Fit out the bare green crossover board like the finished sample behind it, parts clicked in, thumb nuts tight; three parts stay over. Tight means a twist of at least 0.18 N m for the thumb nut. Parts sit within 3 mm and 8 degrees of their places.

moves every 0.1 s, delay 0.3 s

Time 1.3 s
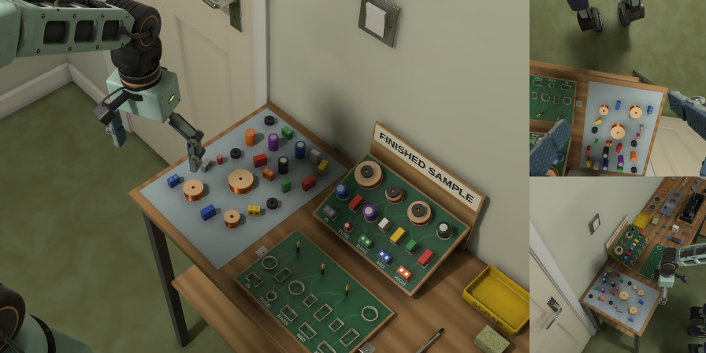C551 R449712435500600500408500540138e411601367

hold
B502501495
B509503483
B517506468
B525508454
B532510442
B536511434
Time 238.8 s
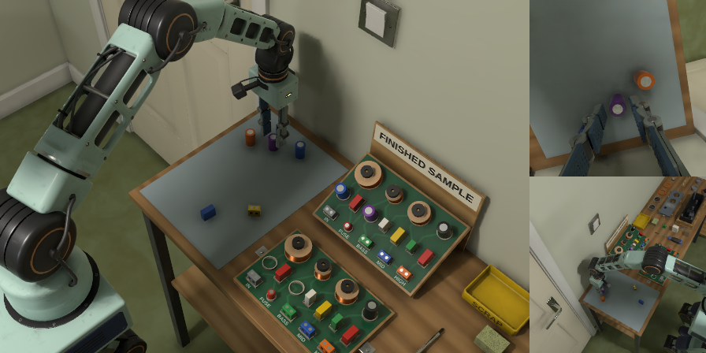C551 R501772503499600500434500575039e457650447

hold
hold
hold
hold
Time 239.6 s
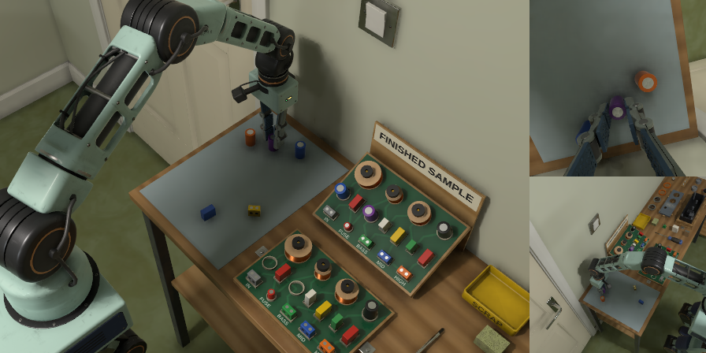C551 R501774503499600500434500575023e458652447

R504469462
R506482450
R507492443
R507497440
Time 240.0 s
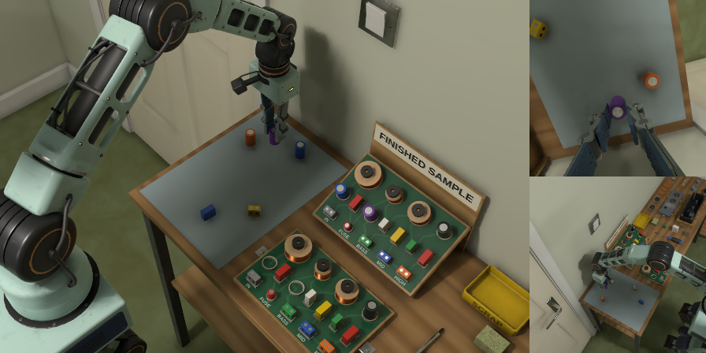C551 R502761496500600501434500575023e456642442

R506500441
R507501441
R507500440
R507499440
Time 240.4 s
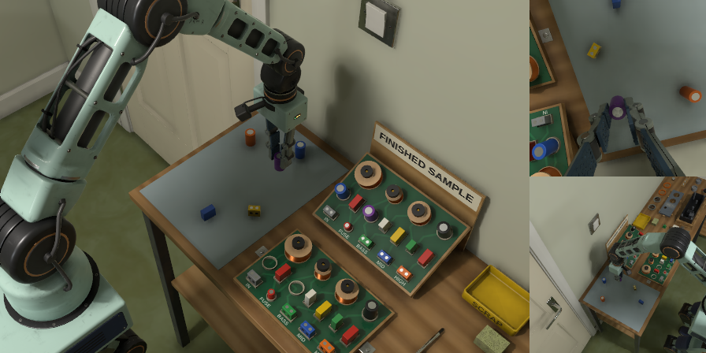C551 R504758471500600501434499575023e457628429

R507500442
R507500442
R507500440
R507500440
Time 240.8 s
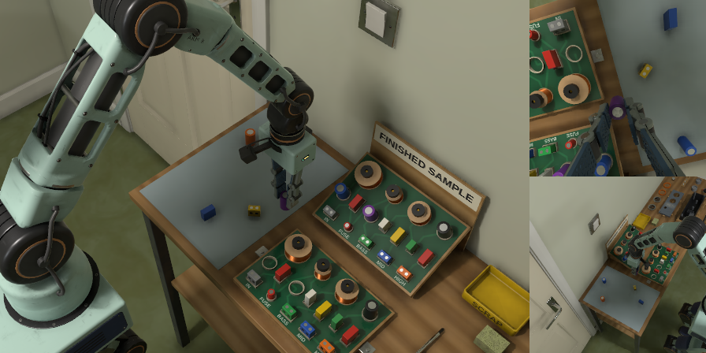C551 R507758445500600501434499575023e459621416

R506500446
R506500452
R504508466
R502518482
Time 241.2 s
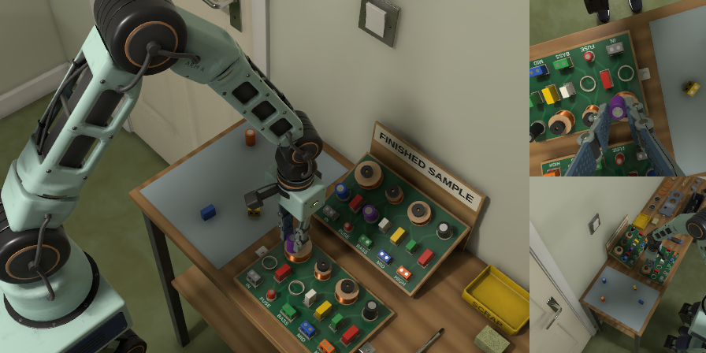C551 R509758420499600501434499575023e461617402

R501522494
R501520499
R500514500
hold
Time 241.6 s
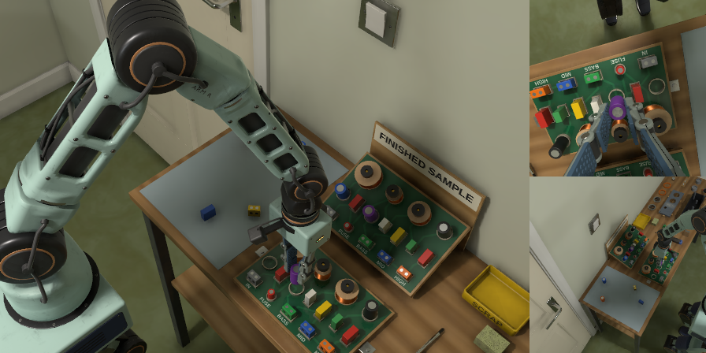C551 R510763407499600500434499575023e465617395

hold
hold
hold
R500501500
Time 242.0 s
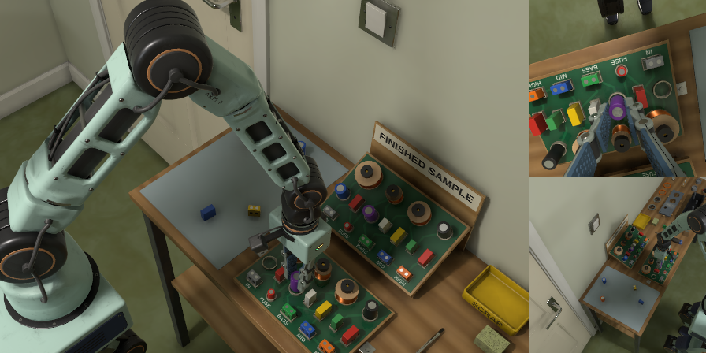C551 R510768407499600500434499575023e469621397

R500503500
R500505500
R500505500
R500505500
R500505500
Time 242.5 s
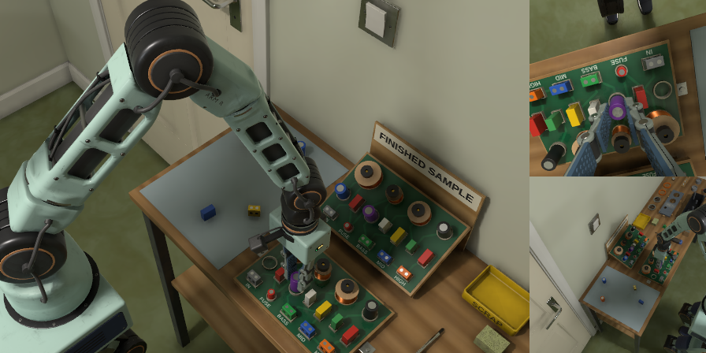C551 R510769407499600500434500575023e469621397

R500506500
R500508500
R500510500
R501501500
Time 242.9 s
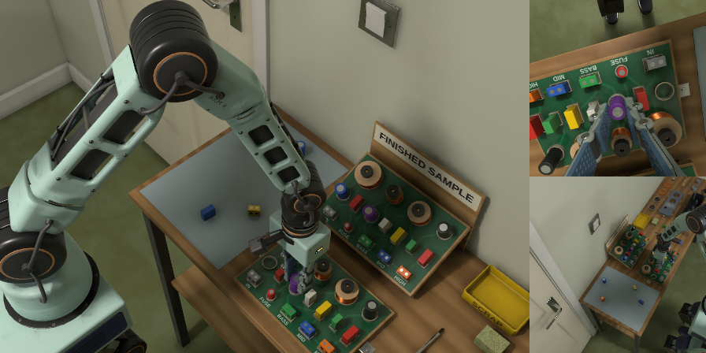C551 R510770407499600500434499575023e471622397

hold
R500501500
hold
hold
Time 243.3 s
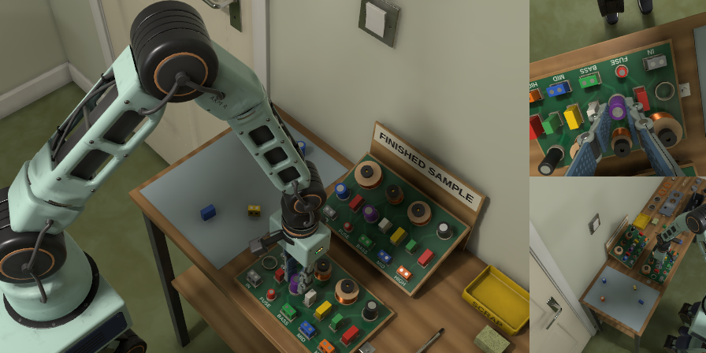C551 R510770407499600500434499575023e471623397

hold
R500501500500500500510
R500501500500500500506
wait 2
R500499500
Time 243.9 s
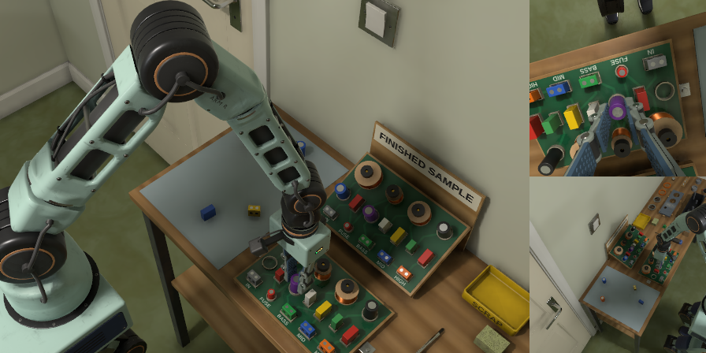C551 R510771407499600500434500575026e471623397

R500493500
R500485500
R500478504
R500474510500500500510
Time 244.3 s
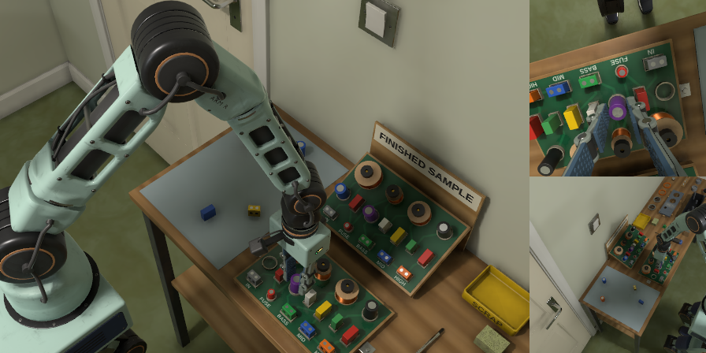C551 R510771407499600500434500575029e471623397

R501480524
R502490539
R503498551
R503500557
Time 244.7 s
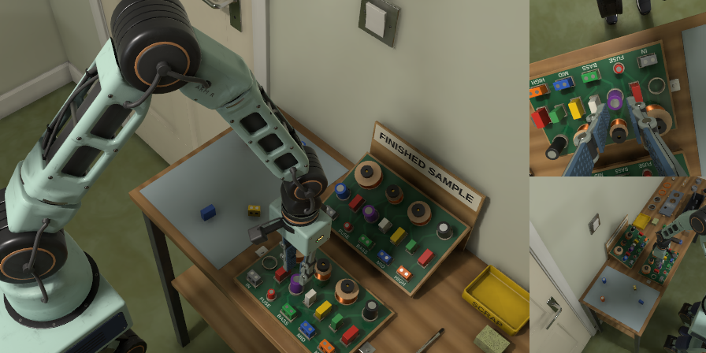C551 R510762409500600500434500575031e465617396

R502501560
R502501558
R503500559501500500500
R503500560
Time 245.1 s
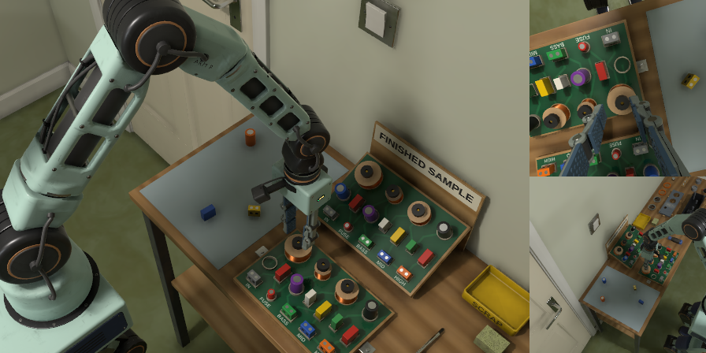C551 R512759430499600500434500575039e463620407

R503500560
R503500559
R503500559
R503500558
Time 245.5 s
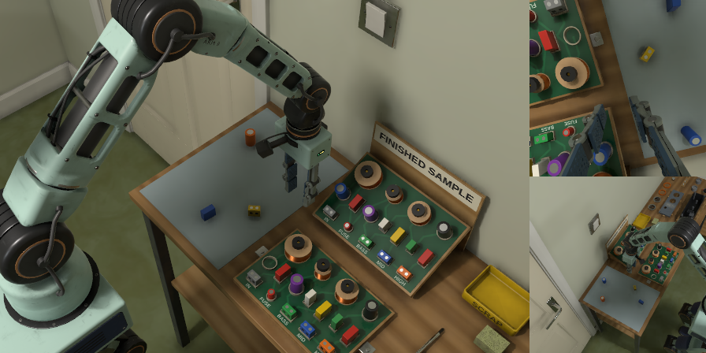C551 R514759455499600500434500575039e463627420

R502506554
R502513549
R502518534
R502518519
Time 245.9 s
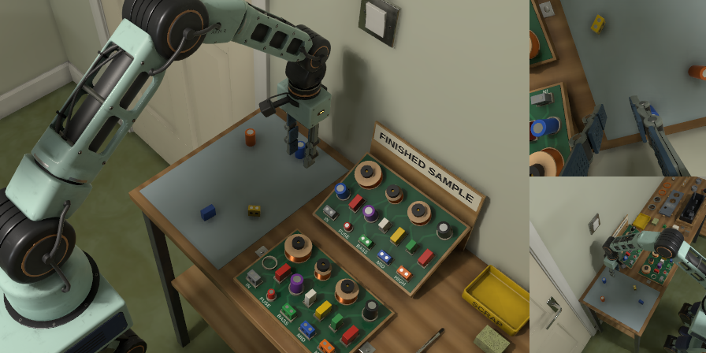C551 R515759481499600499434500575039e464638433

R501512507
R500505502
hold
hold
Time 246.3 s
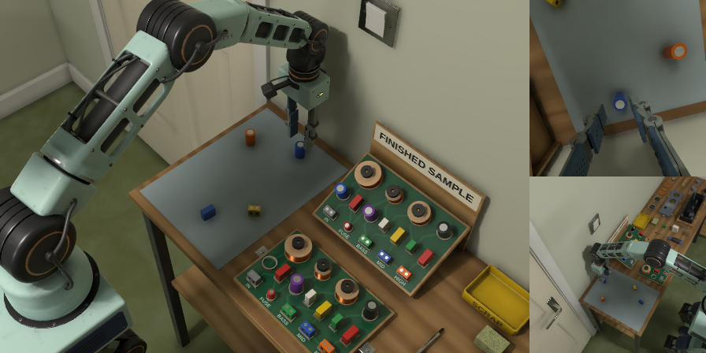C551 R516766497499600499434500575039e465651441

R501504499
R500509499
R500513500
R500514500
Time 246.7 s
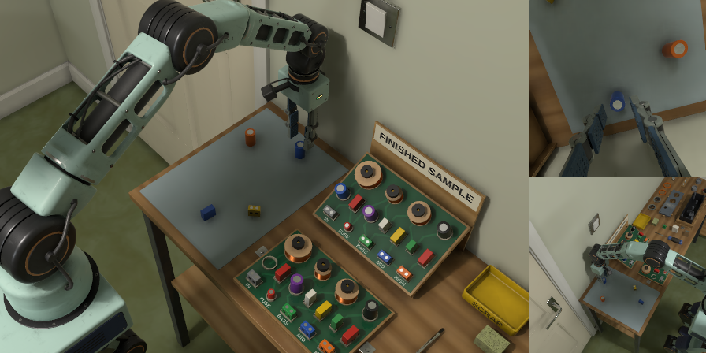C551 R516767497499600500434500575039e465652442

R500512500
R500507500500500500460
R500503500
hold
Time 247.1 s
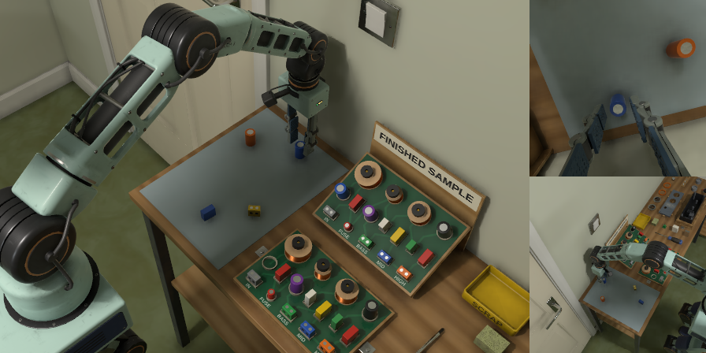C551 R516772497499600500434499575039e466655443

hold
hold
hold
R500499500
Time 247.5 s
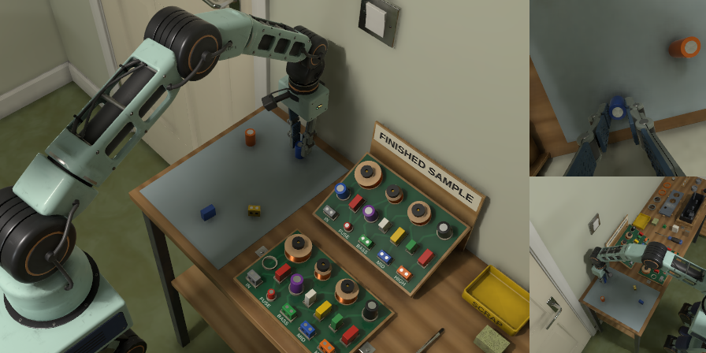C551 R516774497499600500434499575024e466656443

R500490499
R499479496
R497468485
R493465471500500500500
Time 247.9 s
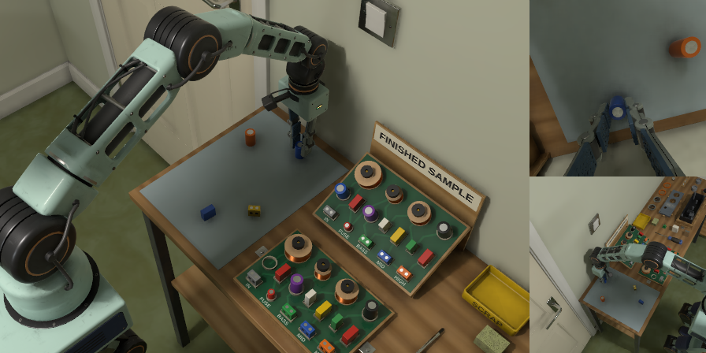C551 R516774497499600500434499575023e466656443

R490473455
R487486445
R486495441
R486498439
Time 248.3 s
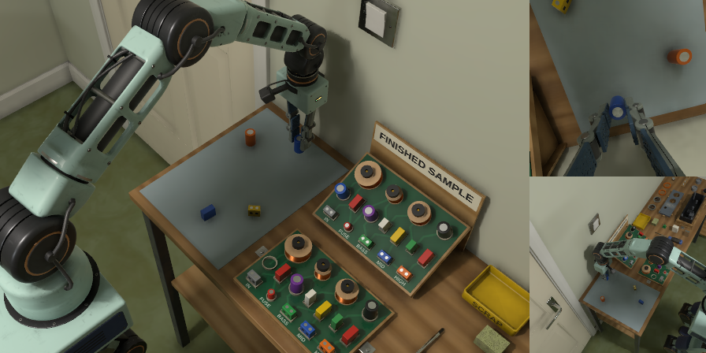C551 R515762490500600501434499575023e463643437

R486500440
R486501438
R486500440
R486500441
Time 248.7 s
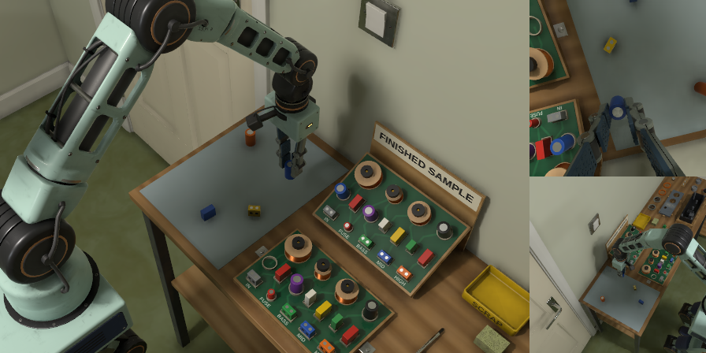C551 R508758466500600501434499575023e460627424

R487500444
R489502448
R492510463
R495518479
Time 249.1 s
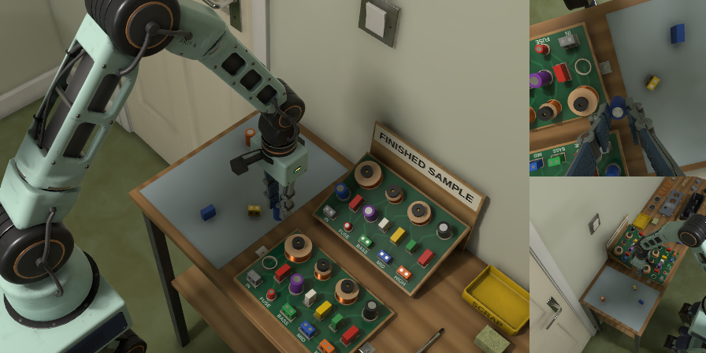C551 R502758439500600501434499575023e457617410

R498522491
R500520497
R500512500
hold
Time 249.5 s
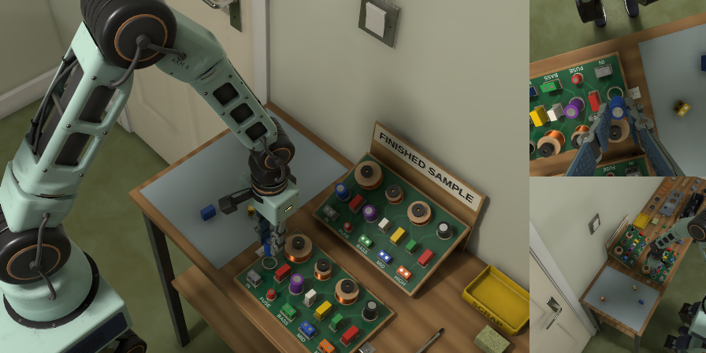C551 R497762422499600501434499575023e459615403

hold
R500500500
hold
R500502500
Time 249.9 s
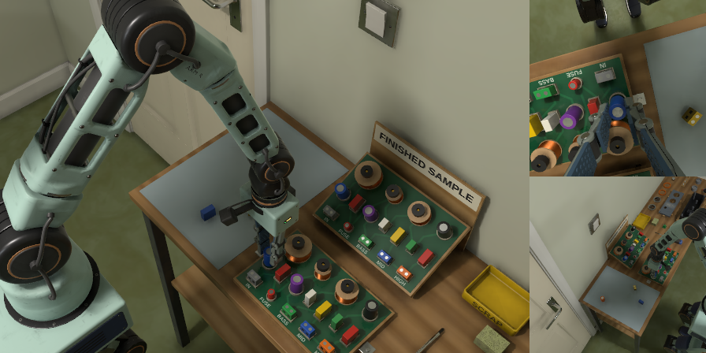C551 R497768421499600500434499575023e463619405

R500503500
R500504501
R500505501
R500506500
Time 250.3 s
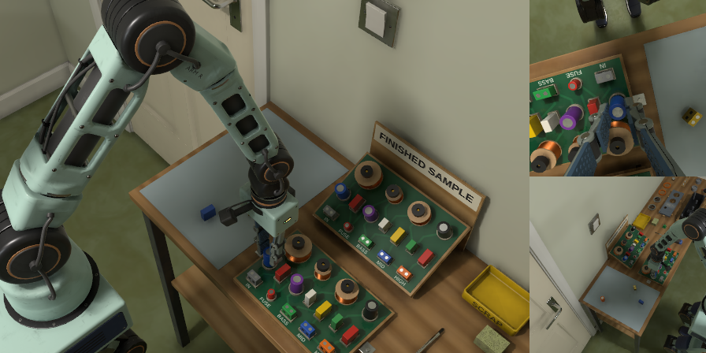C551 R497768421499600500434499575023e463619405

R500506499
R500506500
R500509500
R500511500
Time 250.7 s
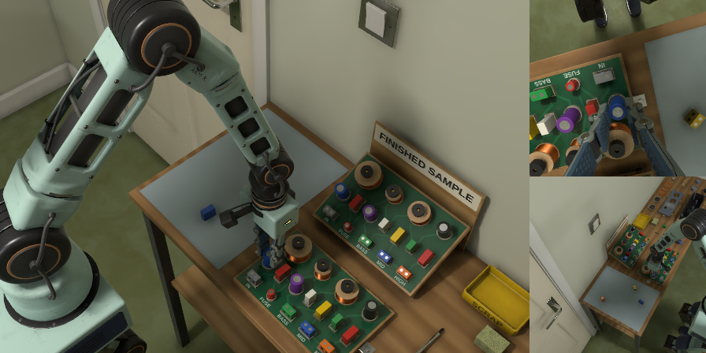C551 R497770421499600500434499575023e464620406

R500500500
hold
hold
hold
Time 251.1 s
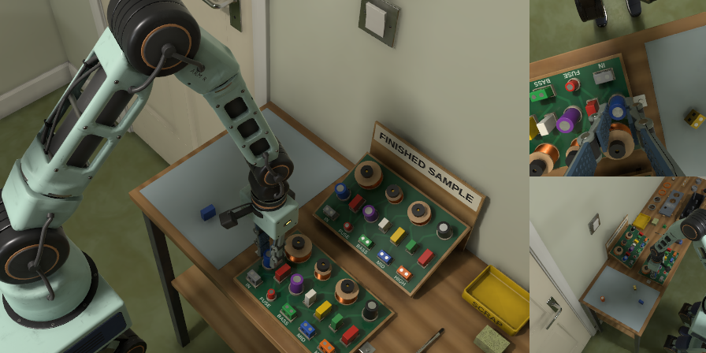C551 R497770421499600500434499575023e465620406

hold
hold
R500500500500500500510
R500500500500500500506
hold
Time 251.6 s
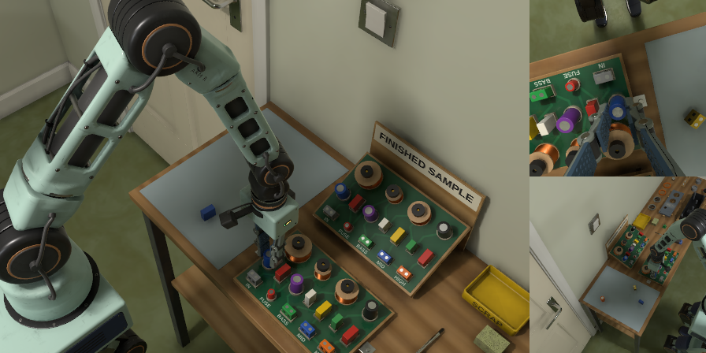C551 R497770421499600500434499575023e464620406

hold
R500496500
R500489500
R501477499
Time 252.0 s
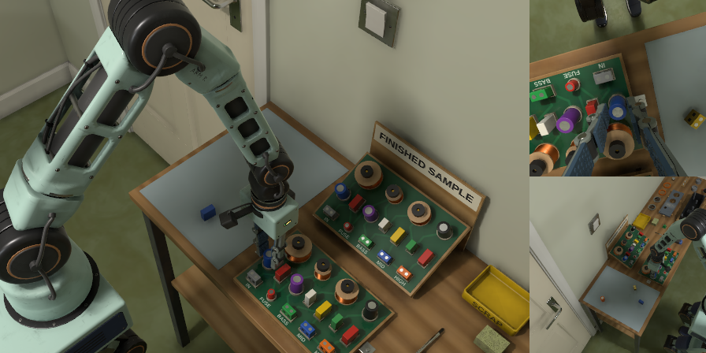C551 R497770421499600500434499575029e464620406

R504464496500499500500
R512453490500498500540
R524448480500495500540
R533449473500493501540
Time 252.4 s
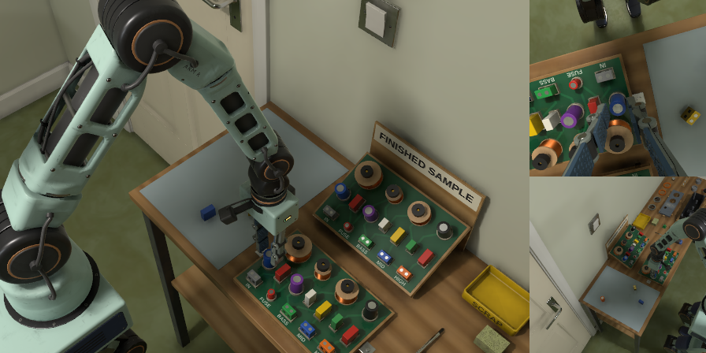C551 R497765421500600500434499575029e461617404

R537454470500493501540
R532465474499494500540
R520480484499496500540
R511491492499497500540
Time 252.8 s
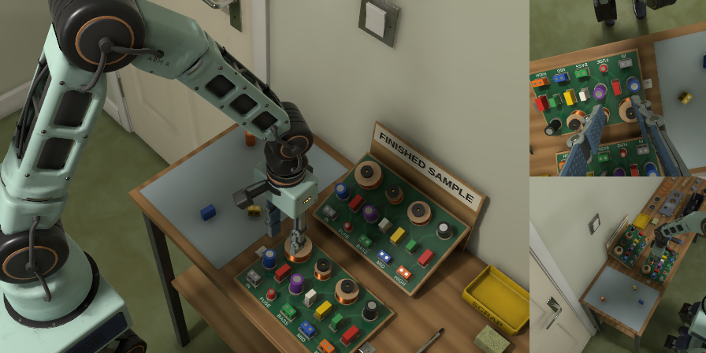C551 R507743414500600501429499570049e451608393

R504498497500499500500
R501500499
hold
hold
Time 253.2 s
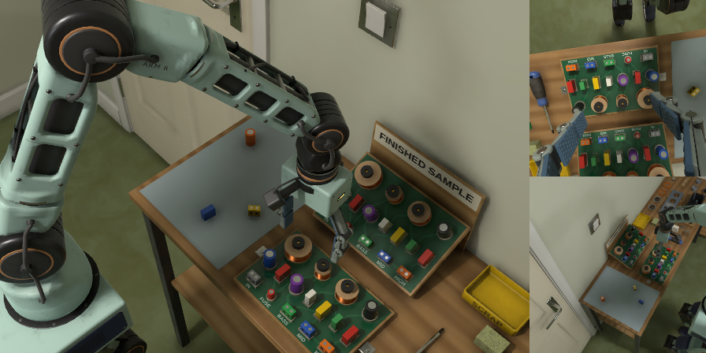C551 R516733406499600501424499565106e450607389

hold
hold
hold
hold
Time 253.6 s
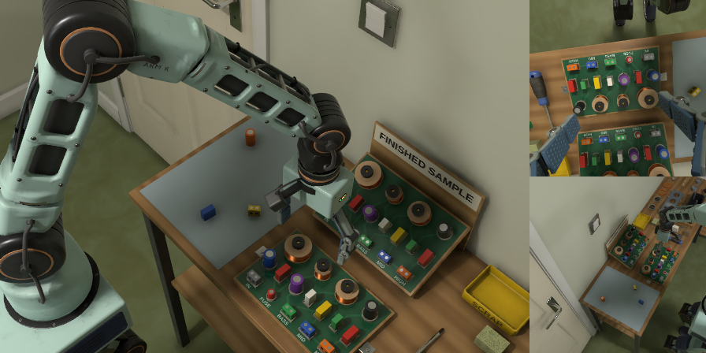C551 R516733406499600501424499565117e450607389

hold
hold
hold
hold
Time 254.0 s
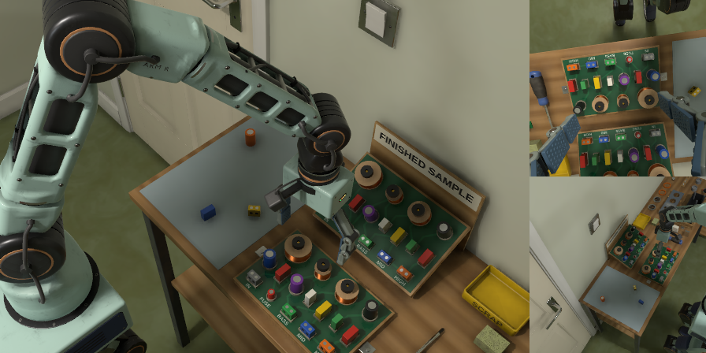C551 R516733406499600501424499565117e450607389

hold
hold
hold
hold
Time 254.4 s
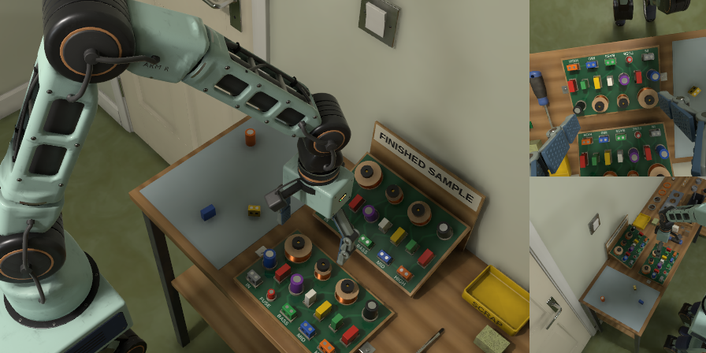C551 R516733406499600501424499565117e450607389

done
